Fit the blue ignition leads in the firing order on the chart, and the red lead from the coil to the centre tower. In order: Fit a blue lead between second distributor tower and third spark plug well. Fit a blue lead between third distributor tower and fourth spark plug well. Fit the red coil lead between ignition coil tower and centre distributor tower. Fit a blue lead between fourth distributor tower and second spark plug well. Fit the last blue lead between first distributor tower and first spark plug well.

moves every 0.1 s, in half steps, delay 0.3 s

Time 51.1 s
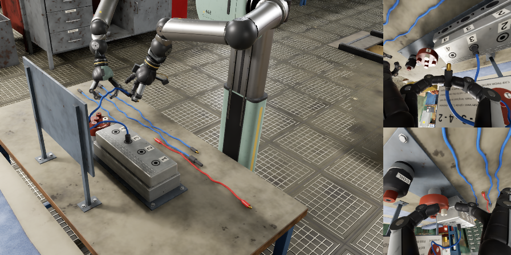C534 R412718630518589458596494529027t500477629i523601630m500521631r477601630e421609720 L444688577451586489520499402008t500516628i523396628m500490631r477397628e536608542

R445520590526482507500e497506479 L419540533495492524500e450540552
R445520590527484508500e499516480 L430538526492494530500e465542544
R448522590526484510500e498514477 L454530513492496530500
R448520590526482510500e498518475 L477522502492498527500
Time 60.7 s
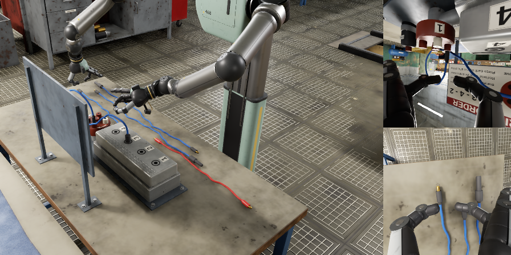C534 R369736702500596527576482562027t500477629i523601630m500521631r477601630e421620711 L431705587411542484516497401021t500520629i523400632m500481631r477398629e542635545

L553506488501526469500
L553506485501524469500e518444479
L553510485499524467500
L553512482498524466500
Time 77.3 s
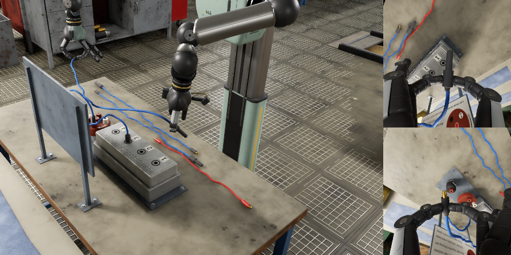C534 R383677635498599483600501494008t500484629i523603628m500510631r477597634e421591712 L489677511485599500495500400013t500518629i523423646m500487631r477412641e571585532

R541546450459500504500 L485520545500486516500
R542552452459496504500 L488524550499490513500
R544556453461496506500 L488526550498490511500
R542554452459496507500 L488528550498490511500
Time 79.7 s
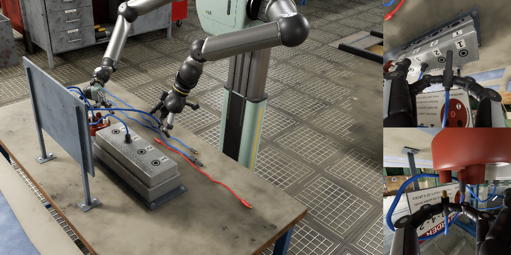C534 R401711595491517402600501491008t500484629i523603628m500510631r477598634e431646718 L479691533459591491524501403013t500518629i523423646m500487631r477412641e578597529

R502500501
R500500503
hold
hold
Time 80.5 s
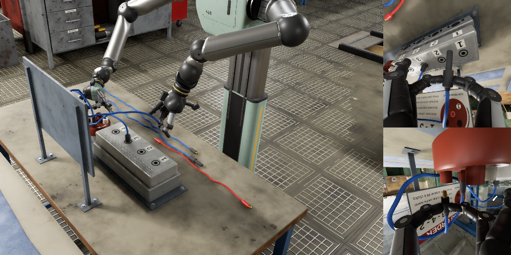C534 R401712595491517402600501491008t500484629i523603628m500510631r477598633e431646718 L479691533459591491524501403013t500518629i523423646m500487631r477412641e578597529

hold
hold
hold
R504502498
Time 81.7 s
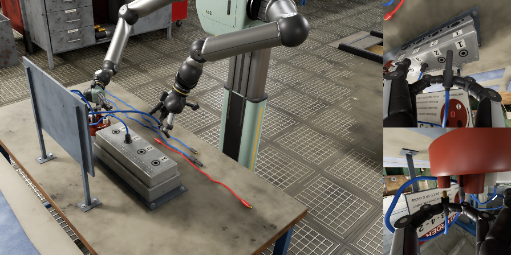C534 R402714593491516402600501491008t500484629i523603628m500510631r477598633e432648716 L479691532459591491524501403013t500518629i523423646m500487631r477412641e578597529

R503512503
R503512503
R503504503
R502504504
hold
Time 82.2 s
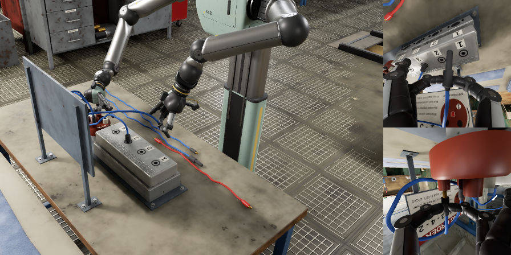C534 R402715594491516402600501491008t500484629i523603628m500510631r477598633e432649715 L479691533459591491524501403013t500518629i523423646m500487631r477412641e578597529

hold
hold
hold
R502504504503500500500
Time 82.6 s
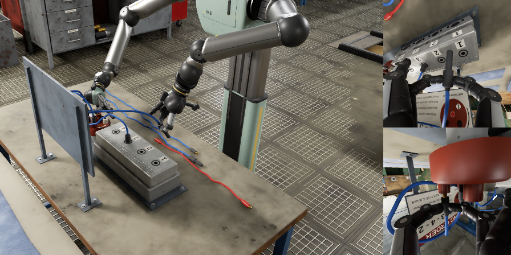C534 R402716593491516402600501491008t500485629i523603628m500510631r477598633e432650715 L479691532459591491524501403013t500518629i523423646m500487631r477412641e578597529

R503508503
R502512504503500500500
R502516504
R502518504
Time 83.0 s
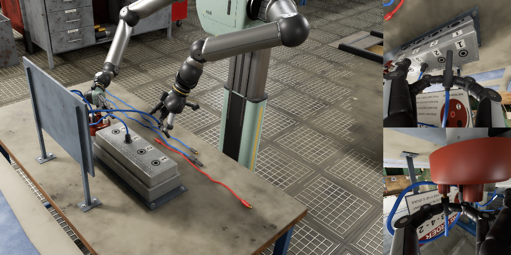C534 R402716593492517402600501492008t500485629i523603628m500510631r477598633e432650715 L479691532459591491524501403013t500518629i523423646m500487631r477412641e578597529

R503520505
R502524507
R502526507
hold
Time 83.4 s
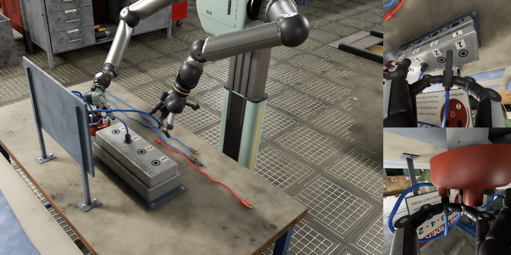C534 R402717593491516402600501492008t500485629i523603628m500510631r477598633e433651714 L479691533459591491524501403013t500518629i523423646m500487631r477412641e578597529

hold
R502512504
R502504504
R503500503
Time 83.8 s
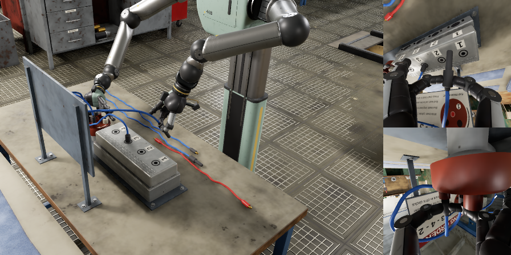C534 R402718593491516402600501492008t500485629i523603628m500510631r477598633e433652713 L479691533459591491524501403013t500518629i523423646m500487631r477412641e578597529

R503494503
hold
hold
hold
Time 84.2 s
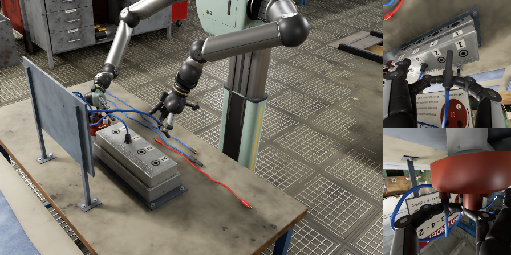C534 R402718593492518402600501492008t500485629i523603628m500510631r477598633e433651714 L479691532459591491524501403013t500518629i523423646m500487631r477412641e578597529

hold
hold
Rt500511493m500483489r500503497 L488498516500496500500
R503496503t500499500m500499500r500501500 L475500531500494500500
Rm500501500 L462504544500492500500
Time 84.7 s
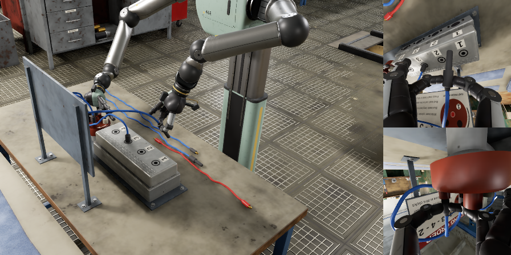C534 R402718593492518402600501492008t500485629i523603628m500510631r477599633e433651714 L479691532459591491524501403013t500518629i523423646m500487631r477412641e578597529

R503496505t500499500 L451506553500490500500
R502492515t500499500m500501500r500499501 L443506562500488500500e409500519
R505488528t500499500m500501500r500498502e493484518 L437508570500486500500
R504478541t500496500m500506500r500501500 L430506574498486499500t500487493m500520488
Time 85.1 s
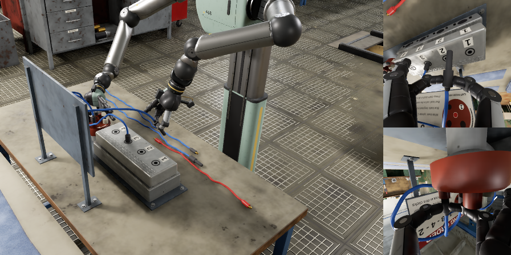C534 R402718594492517402600501492010t500483630i523603628m500511632r477598633e433650715 L472692539460591489529501404013t500518629i523423646m500487631r477412641e567598530

R505468552t500494499i500500501m500508499r500503498 L429508576500486500500t500485492m500523485
R507454562503500500500t500497499r500504497 L429508576499484502500t500484490m500525482
R508446570507498501500 L433508571497484503500t500482488m500528479
R507456580517492502500r500502498 L437510560495488509500t500480487m500530476e421518551
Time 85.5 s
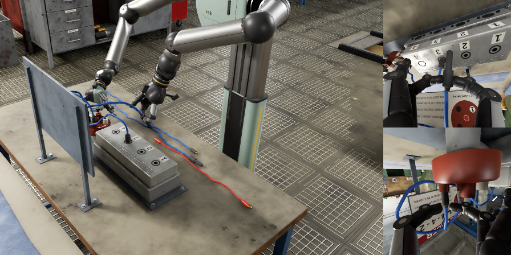C534 R403714600491518402600501491015t500481630i523603628m500514632r477598633e431645723 L458694555461591485538501408013t500518629i523423646m500487631r477412641e545599538

R508476589528486501500r500502498 L446512543491490516500t500480486m500531475e442516542
R507492586534484500500 L467510519489494519500
R506500582537484500500r500503497 L483508501489498522500
R507504580538486502500 L494510492489500522500
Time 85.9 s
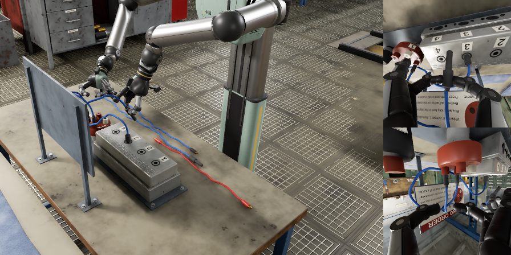C534 R404706617494527404600502494022t500479628i523603629m500519631r477600631e431630740 L442697569459589478548501412013t500517629i523423646m500487631r477412641e529602548

R507504580538486502500r500504497 L494508489490502521500t500483489i500501500m500528480
R504504581538484502500 L492508493490502518500t500486492i500503501m500523485r500502501
R503506582537484503500r500502498 L491506495489500519500t500490494i500503501m500518489
R501506584539486504500 L491508495489500519500i500501500m500517490r500501500
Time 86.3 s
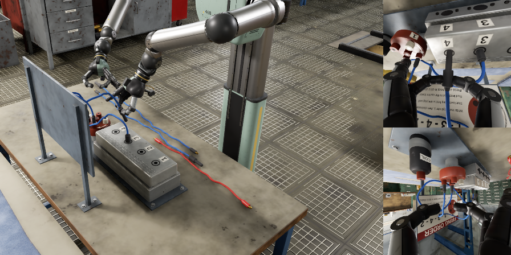C534 R405707635503552414600503505022t500479628i523603629m500519631r477600632e434618751 L438699569447579470550501413013t500517629i523423646m500486631r477412641e529606548

R503506582539486504500 L492508493489500519500i500499500r500501500
R505504579537486506500 L492508493490500521500i500498499r500502501
R505506579537486509500 L492508493491500519500r500504502
R504506578537486509500 L492506493491500516500t500489494i500499499m500519489r500504502e487502512
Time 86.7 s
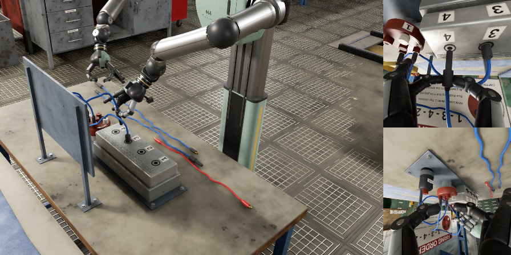C534 R405708654510573432599503517022t500479628i523603629m500519631r477603629e437612756 L435700568437569465549500413013t500518629i523425646m500487632r477414642e529609548

R504506575536486507500 L495504496491500513500t500490495m500517490
R503506566532488506500 L498500499t500488493m500520487r500503501
R503504558529490507500 Lm500520488r500503501
R505502546524492505500 Lt500490495m500517490r500503501
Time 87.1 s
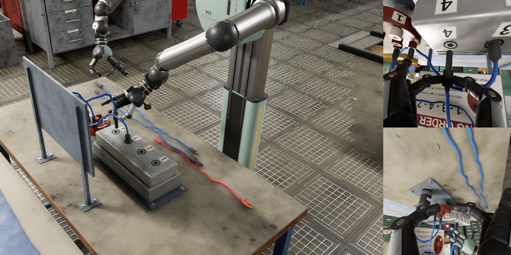C534 R406710671511589455596502527022t500479628i523603629m500519631r477603629e438610759 L432702566428557460549501413013t500518629i523424645m500487632r477418643e527610549

R504500532517494504500 L504498498r500502501
R504500517509496502500
hold
hold
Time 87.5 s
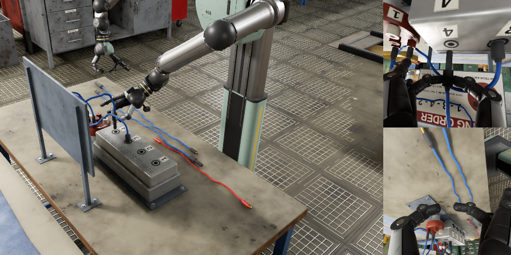C534 R406711683510596473594500534022t500479628i523603629m500519631r477603629e438609759 L432702566427556459549500413013t500518629i523423645m500487632r477422645e527610549

hold
Rt500498501m500502500 L501510498501500498500
L501522498503500497500
R503498500 L503524497
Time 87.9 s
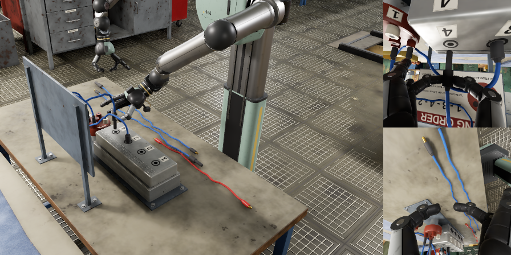C534 R406712685509596475593500536022t500479628i523603629m500519631r477603629e438609759 L432702566427556459549500413013t500518629i523423645m500487632r477422645e527610549

Rt500499500 L503520500
L503516500
L504512501
L503504500
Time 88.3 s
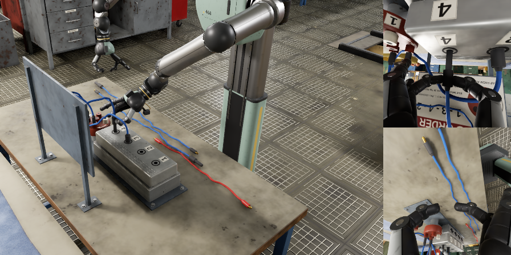C534 R406712685509596475593500536026t500477629i523603629m500521631r477603629e438609759 L431707566428557460549501413013t500518629i523423645m500487632r477422645e527613550

L503500500
hold
hold
L503508500
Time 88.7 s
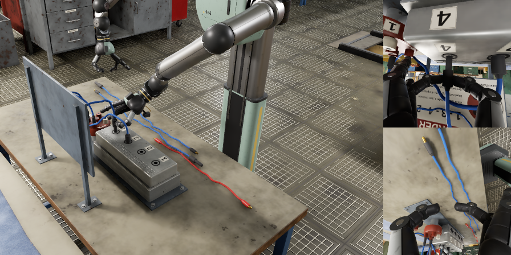C534 R406712685509596475593500536026t500477629i523603629m500521631r477603629e438609759 L432709566428557460549501413013t500518629i523423645m500487632r477422645e526614550

L503518500e500520503
L503522503e503524500
L504530501503500500500t500488493i500499500m500520487e503528503
L503530500t500486492m500523485e498522506
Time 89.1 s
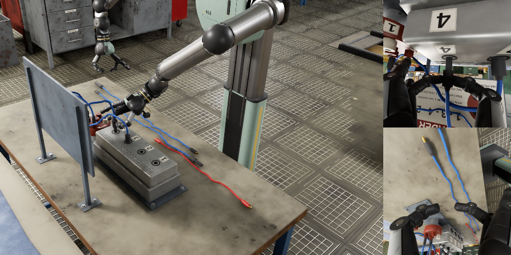C534 R406712685509596475593500536026t500477629i523603629m500521631r477603629e438609759 L431710566428557460549501413013t500518629i523423645m500487631r477422645e526615551

Re495496493 L504536501t500484491m500525483e495524509
L502538501t500482490m500528480e498528509
L504530501t500480488m500530477e500524506
L504522501t500479487m500531476e498516506
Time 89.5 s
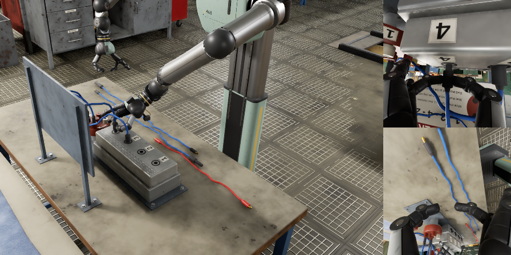C534 R407712685509596475593500536026t500477629i523603629m500521631r477603629e438609758 L432715566428557460549501413014t500518628i523422645m500487631r477422645e527620551

Le498514506
hold
hold
hold
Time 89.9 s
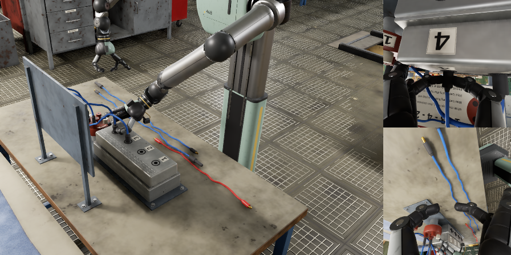C534 R407711685509596475593500536026t500477629i523603629m500521631r477603629e438608758 L431716566428557460550501413014t500518628i523422645m500487631r477422645e527622551

hold
hold
hold
hold
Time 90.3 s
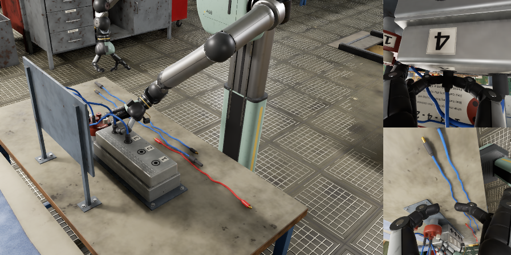C534 R407712685509596475593500536026t500477629i523603629m500521631r477603629e438608758 L431716566428557460550501413014t500518628i523422645m500487631r477422645e527622551

L504514501
L503506500
L503500500
L503494500
hold
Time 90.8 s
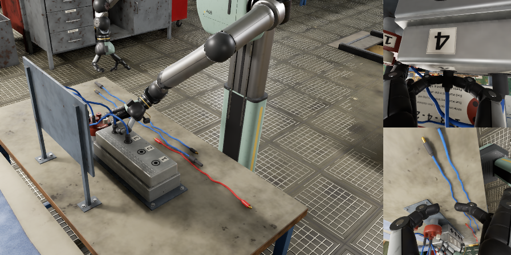C534 R406712685509596475593500536026t500477629i523603629m500521631r477603629e438609758 L432716566428557460549501413013t500518628i523422645m500487631r477422645e528622551

L500494500
hold
hold
R516502485504498501500 L500496500t500484490m500526482
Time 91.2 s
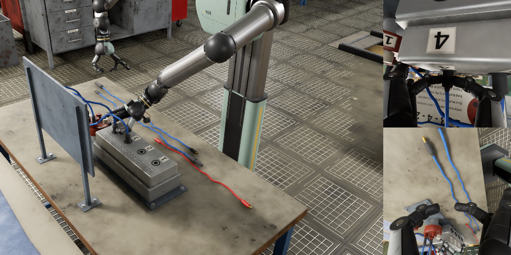C534 R406712685509596475593500536026t500477629i523603629m500521631r477603629e438608758 L432716566429558461549501413013t500517629i523422645m500486631r477422645e528621550

R528508468506496502500 L500498500t500494497m500510495
R538512451510494504500 Lt500501500m500501500
R547514440513492503500 L504498501m500499500
R555516428514490505500 L513494506t500501500
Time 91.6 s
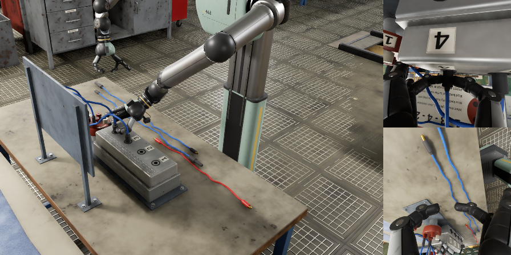C534 R409712682509597477593500537026t500477629i523603629m500521631r477603629e436609756 L432716566428557460549501413013t500518629i523422645m500487631r477422645e528621550

R560518422514490505500 L525488511m500499500
R565518419516490506500e454508388 L537478519t500503500m500498500
R568518416516490506500e459508374 L545468521t500506500i500490495m500493500r500490495
R568518416516488506500e468512366 L554456523500502500500t500504500i500484491m500494499r500486492
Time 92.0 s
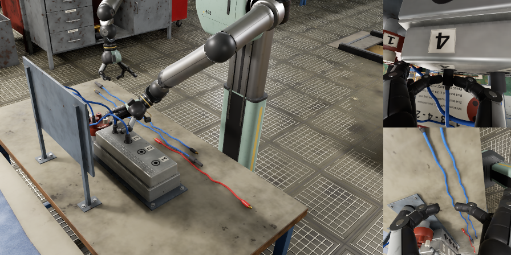C534 R420716667507599488590499543026t500477629i523603629m500521631r477603629e427611741 L434715567428557461549502413016t500519629i523422645m500485632r477422645e529621549

R568522416516488506500 L562448520500504497500t500502500i500481488r500486492e534472474
R568522416516490506500 L575464496502512489500r500487491e551456462
R568520416515490507500 L585488473503522481500i500491493r500488491e584462449
R568520416515488507500 L586506456506528478500i500494495r500491493e617486445
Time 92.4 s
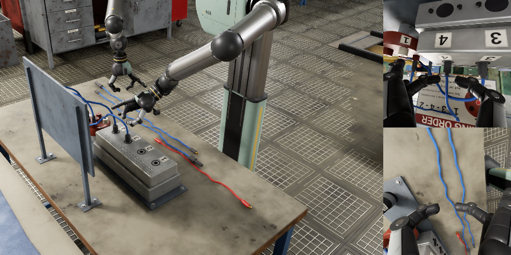C534 R434721649503600501586497551026t500477629i523603629m500521631r477603629e420613712 L445707572428558462548501412026t500523629i523408637m500479631r477410639e535616544

R569520414518488507500e538516344 L584514449506530478500e630504451
R568520416518490507500e553506345 L579518446504530477500r500498498e625512463
R568520416515490507500e569500348 L577520448504530477500e613510477
R567520417515488507500e585502357 L577520448504530477500e597502486
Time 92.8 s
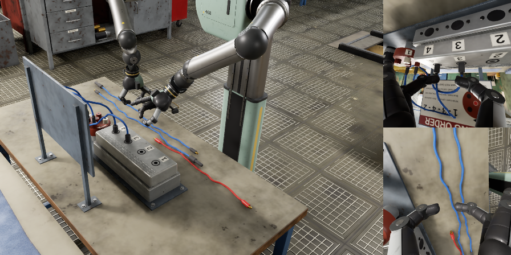C534 R447726631498599513582494557026t500477629i523603629m500521631r477603629e424618680 L463707563432570477530498405027t500523629i523398630m500479631r477398630e558611532

R566520422515488507500e600504367 L576520449504530477500r500499499e572484491
R564522423515490507500e613508376 L577520451503530476500e557480499
R560522425513490509500e621520398 L576520449500528476500e551494502
R555518434512490508500e617530424 L576522449500528476500
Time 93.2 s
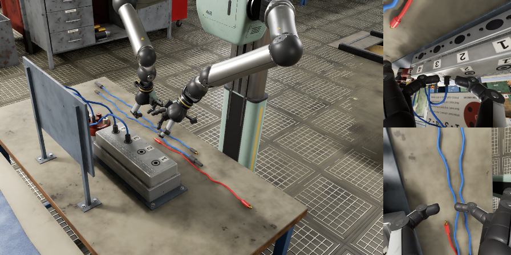C534 R461731612490596524577492563026t500477629i523603629m500521631r477603629e442618648 L480712552442581493507497400027t500523629i523398629m500479631r477398629e580611529

R547514446509492505500e608532440 L576522449498530475500
R535512456506494505500e595532458 L575522451495530475500e520496501
R523508470505494504500e578542475 L573520452494528476500e520506501
R515504486e546534490 L577522451494528476500e511500499
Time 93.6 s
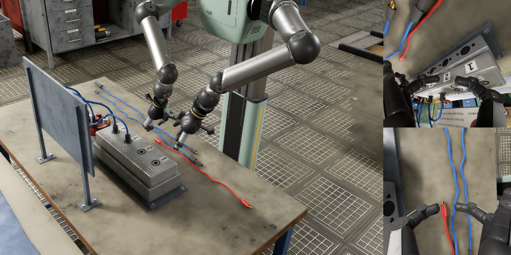C534 R473735597484593533573489567026t500477629i523603629m500521631r477603629e466623630 L497717540458591504485498401027t500523629i523398629m500479631r477398629e590609529

Re520516496 L576522449493528478500e503500500
L575522451491528477500e500508500
L576522452490530475500e499502502
L576520452490530478500e493498499
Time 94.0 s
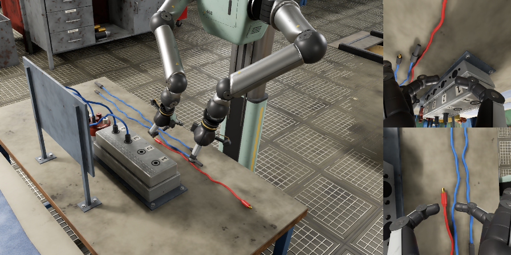C534 R476736592481592534572489569026t500477629i523603629m500521631r477603629e476629627 L514722529475596508463498407027t500523629i523398629m500479631r477398629e594609529

R502498504 L575520451489528480500e497504500
L576522452487528478500e502518501
L578522454487528478500e502520501
L572520454486528480500e502518501
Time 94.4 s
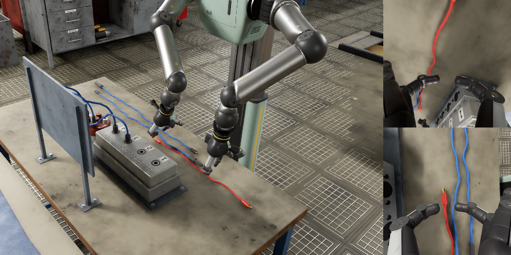C534 R476736592481592534572489569026t500477629i523603629m500521631r477603629e475629627 L531727517492600504443499418027t500523629i523398629m500479631r477398629e595610529

L569520457486528480500e499510502
L563518462489524482500e503514503
L553514467491520486500e506514502
L544512477492516488500
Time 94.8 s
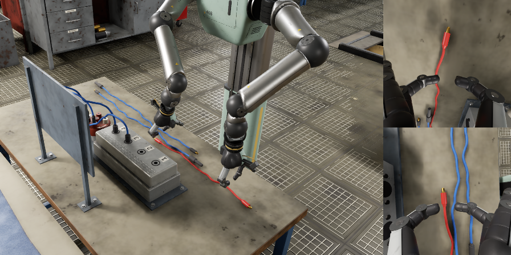C534 R476736592481592534572489569026t500477629i523603629m500521631r477603629e475629627 L548733506508600495427502432027t500523629i523398629m500479631r477398629e596613530

L533506484492512491500
L517502493
hold
L500498503
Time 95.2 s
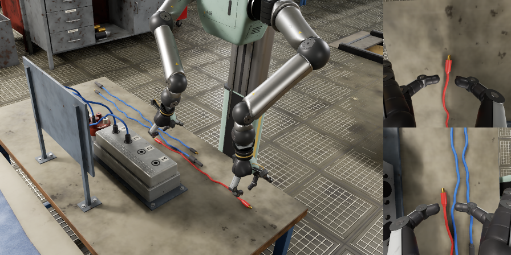C534 R476736592481592534572489569026t500477629i523603629m500521631r477603629e475629627 L558735500516598488419506441027t500523629i523398629m500479631r477398629e598615530

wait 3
R500498506 L499496504
L498496506
hold
hold
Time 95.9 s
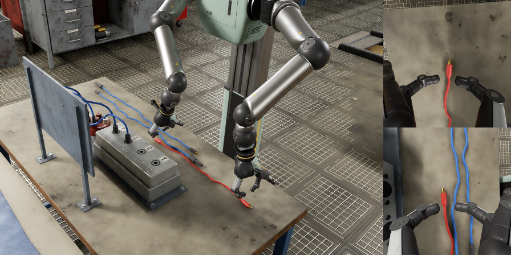C534 R476736593481592534572489569026t500477629i523603629m500521631r477603629e475629627 L558736499516598487419506442027t500523629i523398629m500479631r477398629e598615530

hold
R498516509 L503516503
R496536510500498500500 L503536503498500499500
R495542509e527548505 L503548503
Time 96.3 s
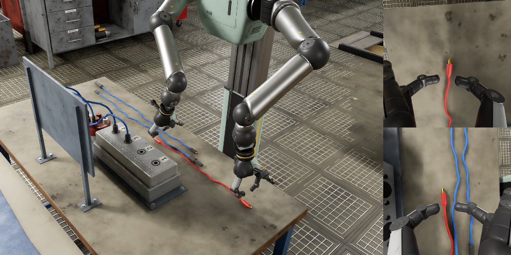C534 R476736593481592534572489569026t500477629i523603629m500521631r477603629e475629627 L558736500516598487419506442027t500523629i523398629m500479631r477398629e598615530

R496526507e522544506 L502546501
L502530501
hold
hold
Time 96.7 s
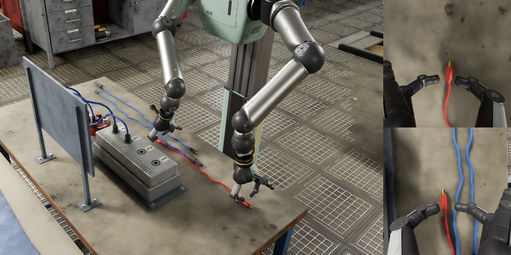C534 R475744594481592534571489569026t500477629i523603629m500521631r477603629e478636629 L559745500517598487419506442027t500523629i523398629m500479631r477398629e593620530

hold
hold
hold
hold
